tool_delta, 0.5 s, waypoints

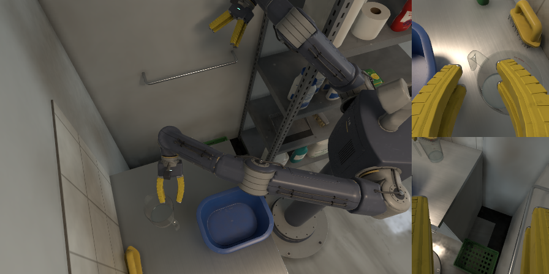R 75 852 966, -62 56 -55, -61 9 78, 110. L -124 1091 344, 0 67 -74, -99 -8 -7, 41. Camera 1297, 1 87 50, 100 -1 0

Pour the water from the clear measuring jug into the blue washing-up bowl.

R500500500 L465494552500500500499
